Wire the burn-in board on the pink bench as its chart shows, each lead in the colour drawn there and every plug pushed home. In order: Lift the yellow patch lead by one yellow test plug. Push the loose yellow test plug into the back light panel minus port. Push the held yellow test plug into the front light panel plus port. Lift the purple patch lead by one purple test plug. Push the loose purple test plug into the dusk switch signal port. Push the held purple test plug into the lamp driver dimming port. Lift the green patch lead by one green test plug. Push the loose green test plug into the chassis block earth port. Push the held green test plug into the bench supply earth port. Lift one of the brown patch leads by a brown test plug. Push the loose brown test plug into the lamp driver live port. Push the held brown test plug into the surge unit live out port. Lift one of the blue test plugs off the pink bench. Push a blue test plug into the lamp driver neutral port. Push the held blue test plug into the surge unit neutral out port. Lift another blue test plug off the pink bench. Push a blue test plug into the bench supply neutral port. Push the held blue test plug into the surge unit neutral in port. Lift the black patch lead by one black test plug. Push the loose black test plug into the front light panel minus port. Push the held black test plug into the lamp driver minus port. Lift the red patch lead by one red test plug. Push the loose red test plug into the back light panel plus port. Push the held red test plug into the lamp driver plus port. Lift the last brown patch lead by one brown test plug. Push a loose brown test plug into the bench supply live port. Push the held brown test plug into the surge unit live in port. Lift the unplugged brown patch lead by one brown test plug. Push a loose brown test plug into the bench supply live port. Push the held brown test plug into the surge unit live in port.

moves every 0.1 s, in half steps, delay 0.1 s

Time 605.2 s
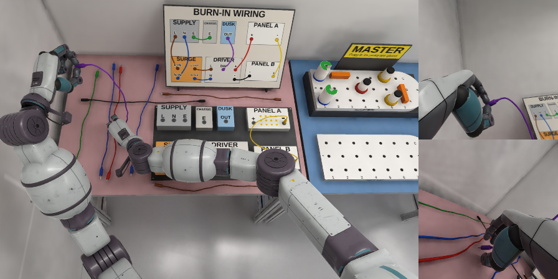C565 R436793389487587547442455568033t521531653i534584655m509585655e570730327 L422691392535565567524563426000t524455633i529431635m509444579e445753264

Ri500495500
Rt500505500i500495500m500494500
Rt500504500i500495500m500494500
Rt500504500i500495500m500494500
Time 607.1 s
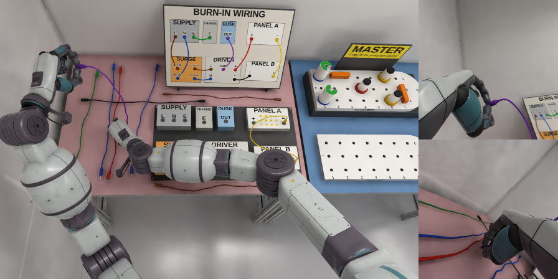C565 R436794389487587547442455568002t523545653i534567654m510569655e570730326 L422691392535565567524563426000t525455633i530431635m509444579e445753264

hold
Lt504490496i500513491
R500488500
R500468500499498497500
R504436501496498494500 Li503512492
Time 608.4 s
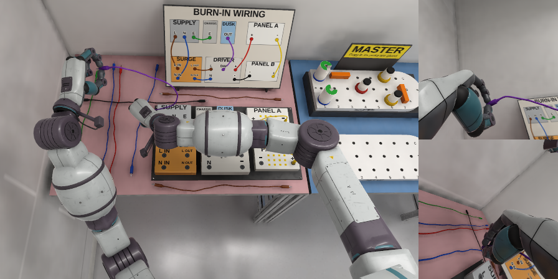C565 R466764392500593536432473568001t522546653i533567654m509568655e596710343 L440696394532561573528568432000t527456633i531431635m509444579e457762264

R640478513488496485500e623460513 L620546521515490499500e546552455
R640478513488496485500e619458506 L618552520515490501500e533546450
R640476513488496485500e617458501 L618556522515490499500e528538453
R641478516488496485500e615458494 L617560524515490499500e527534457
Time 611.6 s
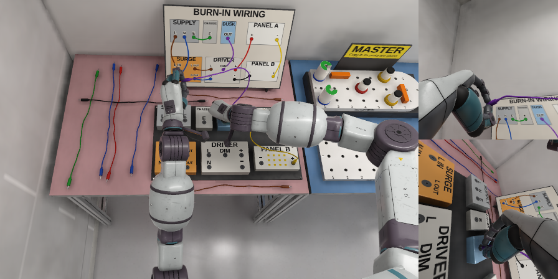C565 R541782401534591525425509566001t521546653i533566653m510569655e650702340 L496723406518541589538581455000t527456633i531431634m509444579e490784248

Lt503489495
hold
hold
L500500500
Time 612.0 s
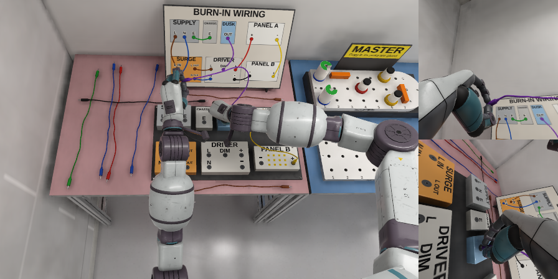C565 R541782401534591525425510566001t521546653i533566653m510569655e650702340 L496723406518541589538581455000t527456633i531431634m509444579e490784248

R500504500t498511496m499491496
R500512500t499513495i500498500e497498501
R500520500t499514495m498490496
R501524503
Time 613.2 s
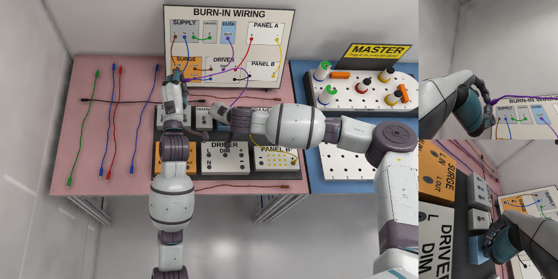C565 R541785401534591526425509566000t520546653i533565653m508567653e649704340 L496723406518541589538581455000t527456633i531431634m509444579e490784248

R499500502t501489501i502515502m501512501
R499496502i501516503m500509501
R499496502t500497501i500514503m500505501
R500496500i499511502m500501500
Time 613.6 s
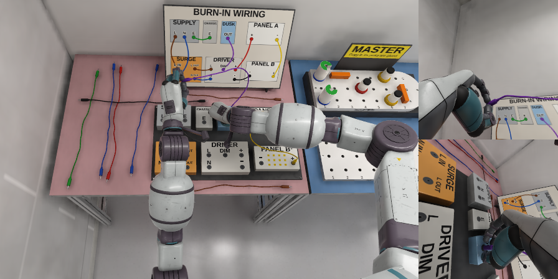C565 R541784401534591526425509566023t521535653i534578654m509581654e650703340 L496723406518541589538581455000t527456633i531431634m509444579e490784248

R499494502
hold
Ri500497500
Ri501494499
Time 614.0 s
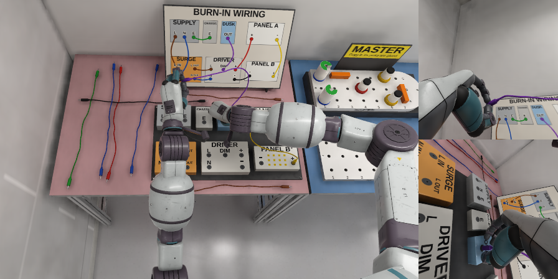C565 R541783401534591526425509566028t521535654i533587655m509581654e650703340 L496723406518541589538581455000t527456633i531431634m509444579e490784248

hold
R502500501499500502500t500504499m500498500
R506496502493500514500i500495500m500496500
R511490506486500527500t500505499i499498500m500499500
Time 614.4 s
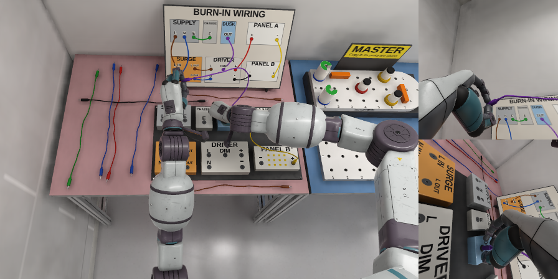C565 R541783401533591525425509566023t521537653i534581654m509580654e650703340 L496723406518541589538581455000t527456633i531431634m509444579e490784248

R515484510477500538500t500501500m500499500e561500478
R517482511474500546500t500499500i500499500e565500473
R515484510477502545500t500504499i500496499m500497499e558502475
R510488508482502536500t500500501i500499500m500499500e543506477
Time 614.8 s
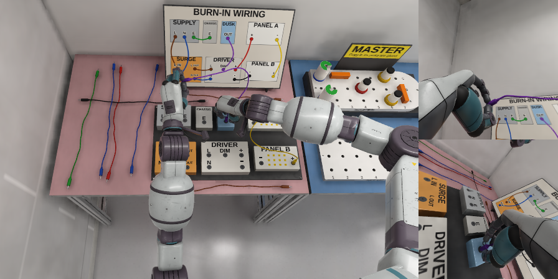C565 R543780402507599511424498565019t521539653i533578655m509578654e660703336 L496723406518541589538581455000t527456633i531431634m509444579e490784248

R505494504488500521500t500503500i500497500m500496500
Rt500503501i500497501m500496501
Rt500505500i500496500m500495500
R498504499t500504500i500495500m500495500
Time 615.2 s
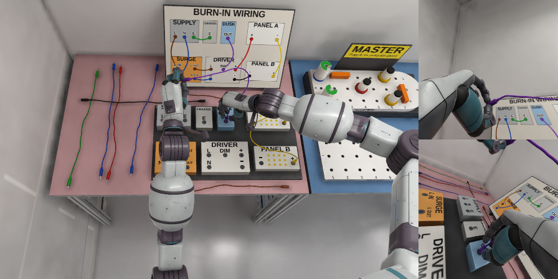C565 R543779403495600504425493566011t521543653i533574655m509573655e666703333 L496723406518541589538581455000t527456633i531431634m509444579e490783248

Rt500505500i500494500m500495500
Rt500505500i500495500m500495500
Rt500505500i500494500m500495500
Rt500503499i500498499m500499499
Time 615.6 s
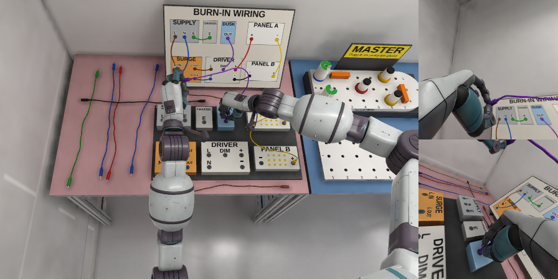C565 R543779403495600504425493566000t521548654i534568655m509567655e666704333 L496723406518541589538581455000t527456633i531431634m509444579e490784248

Rt501511496i499493497m499495497
Rt502518493i498490496m499492496
Rt502519494i498489497m499492497
Rt502512496i498493498m500496499
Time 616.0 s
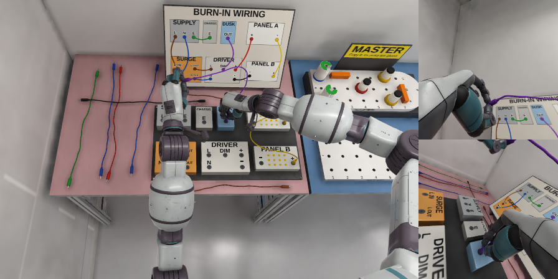C565 R543779403495600504425493566000t520551653i534566654m509563653e666704333 L496723406518541589538581455000t527456633i531431634m509444579e490784248

Rt502510497i498495498m500497499
Rt502512496i498494498
Rt502510497i499495498
Rt503513496i498493498m499496498
Rt503515495i498493497m499495498
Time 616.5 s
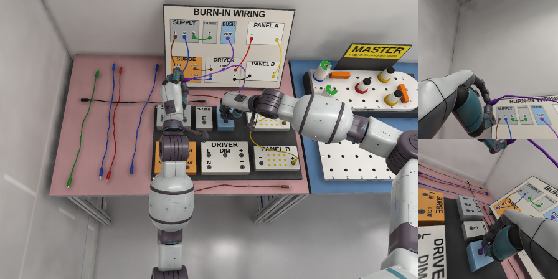C565 R543779403495600504425493566000t520551653i534565655m509563653e666704333 L496723406518541589538581455000t527456633i531431634m509444579e490784248

R500502500t503517494i498492497m499494497
R499504502t503518494
R499506502m500494497
R499508502
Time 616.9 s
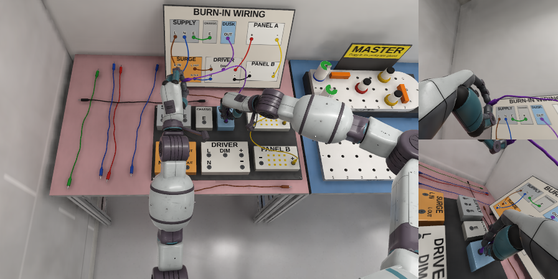C565 R543779403495600504425493566000t520552653i534564654m508562653e666704333 L496723406518541589538581455000t527456633i531431634m509444579e490784248

R499512502i497492497
R499516502m499493497
R499522502
R501526503
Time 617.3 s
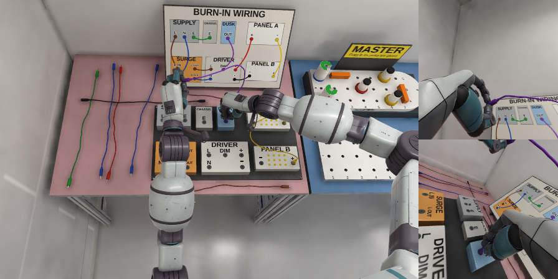C565 R543779403494600505425493566000t520552653i534564654m509563654e665704333 L496723406518541589538581455000t527456633i531431634m509444579e490783248

R501528503t503515494i498493497m500494497
R501532503t503510496i499495498m500496498
R501534503t502505498i500498499m500498499
R501534503
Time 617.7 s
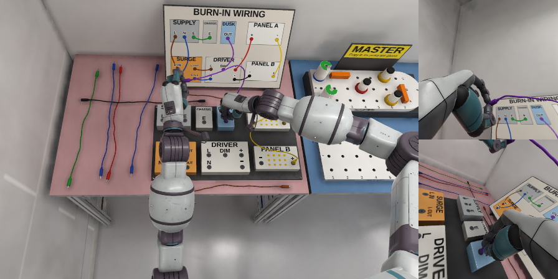C565 R543780403494600505425492566000t520552653i533563654m509563654e665705333 L496723405518541589538581455000t527456633i531431634m509444579e490784248

Rt502506499
R500522504t502503499i500502500m500502500
R501520503t502494500i500509501m500510501
R500516504t502486501i500511502m500514501
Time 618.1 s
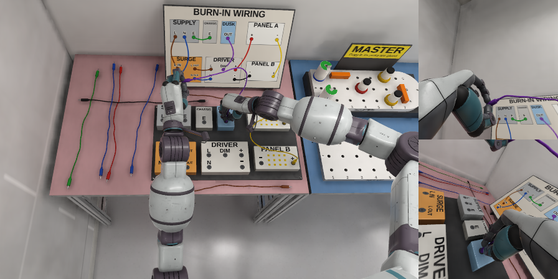C565 R543781403494600505425492566000t520551653i534563654m509563654e665705333 L496723406518541589538581455000t527456633i531431634m509444579e490784248

R500512504t502485501i500512501m500514501 Lt503488495i499512493
R500500504i499512500
R500492500t500496500i500508500
R498494495506500489500i500504500 Li502510494
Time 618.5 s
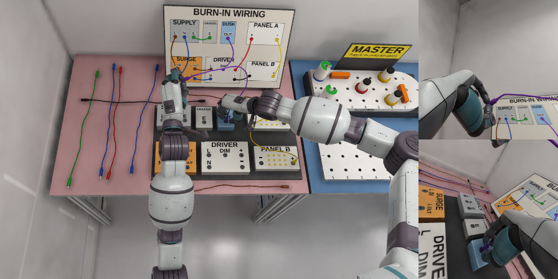C565 R543783404495600504425493566021t522536653i534577654m509579655e665706333 L495723407518541589538581455000t528456633i528431635m509444579e490784249

R494498493513500475500
R491498495519500466500
R492500497519500466500t500501500
R494498498513500475500e470484519
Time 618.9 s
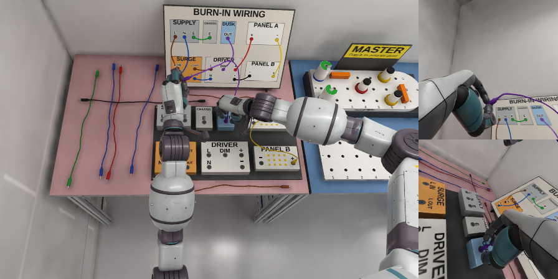C565 R543782403508599512424498565025t522535653i534580654m509580655e661704335 L496723406518541589538581455000t528455633i528431635m509444579e490784248

hold
hold
hold
hold
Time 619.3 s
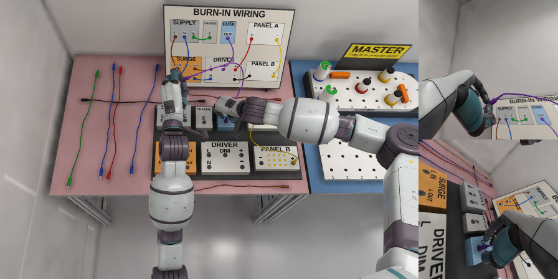C565 R543781403518597518424502565024t522536653i534580654m509580655e658702337 L496723406518541589538581455000t528455633i528431635m509444579e490784248

Lt500489495i501511494
R500504500
R500504500
R500504500
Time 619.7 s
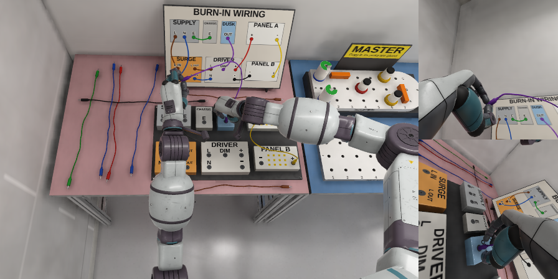C565 R543781403519597518424503565024t522536653i534580654m509580655e658702337 L496723406518541589538581455000t528455633i527431635m509444579e490784248

hold
hold
R495484492
R489464483497502501500
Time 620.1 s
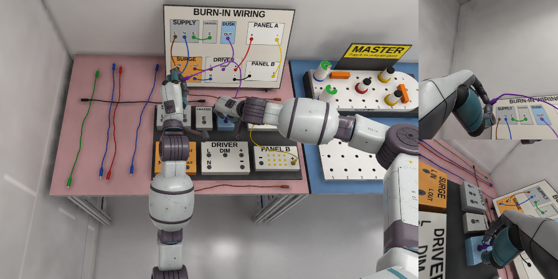C565 R543781403519597518424503565024t522536653i534580654m509580655e657702337 L496723406518541589538581455000t528455633i527431635m509444579e490784248

R485438471492514504500
R487426459483526506500
R490424453475538510500e498472506
R493428455472544513500e498474506
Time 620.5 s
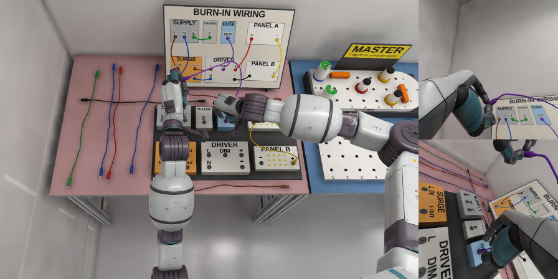C565 R540769396516598508433505574024t522536653i534581654m509580655e658699338 L496723406518541589538581455000t528455633i527431635m509444579e490784248

R490428464470546512500e491476507
R486426475470548512500t500498500i500501500m500502500e483480511
R476424489470548512500i500502500e472478513
R472424500470548512500e466478517
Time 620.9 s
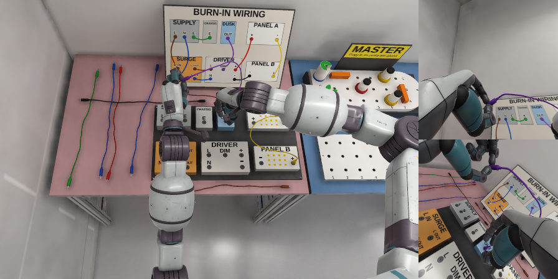C565 R537754388505599485459516590026t521535653i534581654m509581655e657695339 L496723406518541589538581455000t528455633i527431635m509444579e490784248

R468422512470546512500e460476517
R465424515470546512500e455478518
R463420518470548512500e456478516 Lt499489495i502512493
R464422517472548513500e456478516
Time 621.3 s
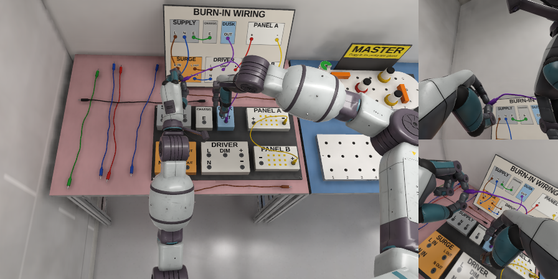C565 R530738390487593466488533594028t521534653i534582654m509582655e649690342 L496723406518541589538581455000t528455633i527431635m509444579e490784248

R466426517472546513500e458480514
R466422517471546515500e459478513
R464422517471546515500e460476511
R465428519472546513500
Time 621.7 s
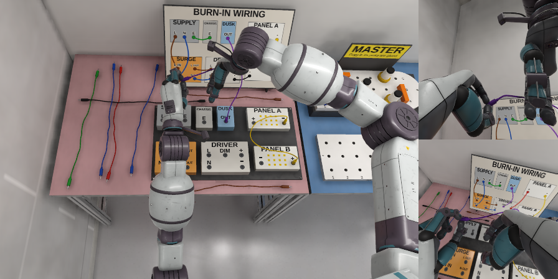C565 R522722393465582455514552584028t521534653i534582654m509582655e641686345 L496723406518541589538581455000t526455633i527431635m509444579e490784248

R458434532472544511500
R453444547475538510500
R450470560485526507500
R453494568492514504500
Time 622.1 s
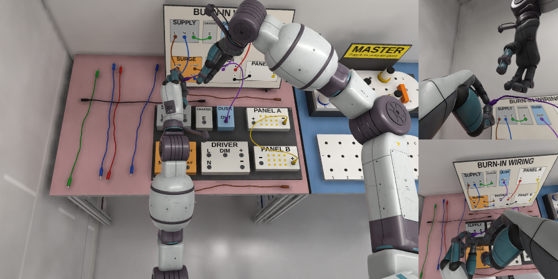C565 R512708400445570454531568566028t521534653i534582654m509582655e630682347 L496723406518541589538581455000t526455633i527431635m509444579e490784248

R463506559
R476508542
R490506522
hold
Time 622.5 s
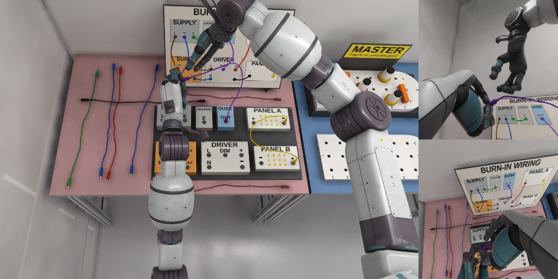C565 R505709411443568454533570563028t521534653i534582654m509582655e617680349 L495723406518541589538581455000t526455633i527431635m509444579e490784248

R502500501502502501500
hold
hold
hold
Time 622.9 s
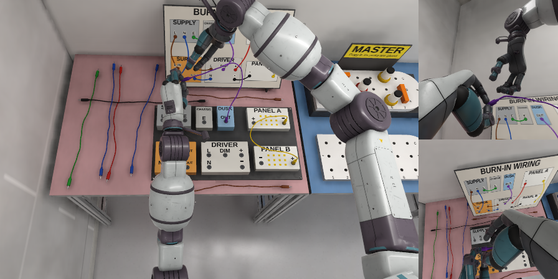C565 R506709411442568455533570564028t521534653i534582654m509582655e616680349 L496723406518541589538581455000t526455633i527431635m509444579e490784248

hold
R500498500
hold
R500498500
hold
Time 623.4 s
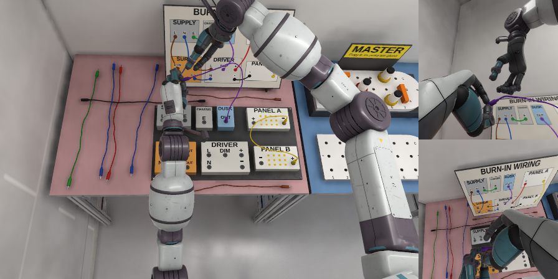C565 R505709411442569455533569564028t521534653i534582654m509582655e616680349 L496723406518541589538581455000t526455633i527431635m509444579e490784248

hold
R500518496502502507500
R497538490501504513500e537534497 Lt500490496i503513492
R497554486501504513500
R492548482501504513500
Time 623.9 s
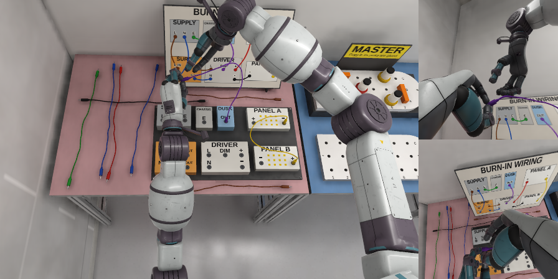C565 R505713410439567457531570564028t521534653i534582654m509582655e619683348 L495723406518541589538581455000t526455633i527430635m509444579e490784248

R487538482
R485532482
R489516490
hold
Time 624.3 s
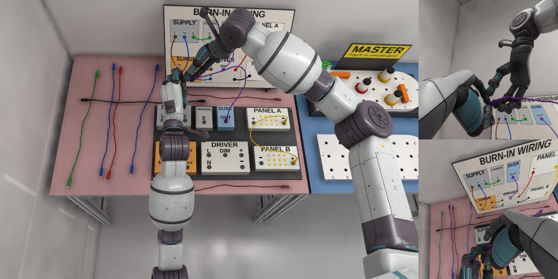C565 R503721407435563458528571564028t521534653i534582654m509582655e623690348 L496723406518541589538581455000t526455634i529431636m509444579e490784248

hold
Rt500503500i500499500m500498500
Rt500506500i500495500m500494500
Rt500506500
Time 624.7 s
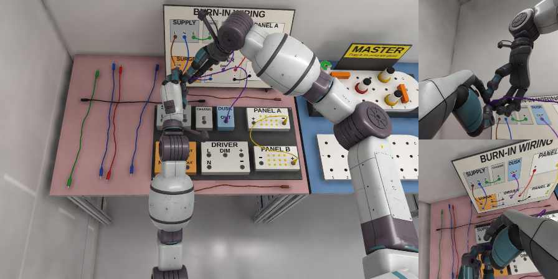C565 R502721407435563458528571564027t521535653i534582654m509582655e623691347 L496723406518541589538581455000t526455634i529431636m509444579e490784248

Rt500505500i500495500m500494500
Rt500505500i500495500m500494500
Rt500505500i500495500m500494500
Rt500506500i500495500m500494500
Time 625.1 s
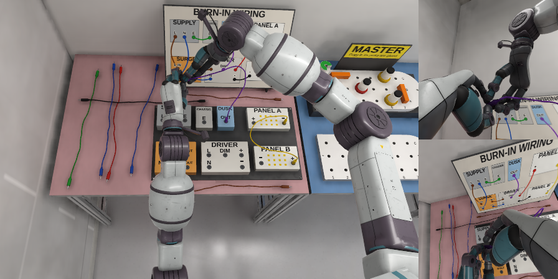C565 R502721407435563458528571564013t522541654i534576655m509574655e623691347 L496723406518541589538581455000t526455634i529431636m509444579e490784248

Rt500506499i500495500m500499499
Rt500507499i500495500
Rt500502499i500495500
Rt500502499
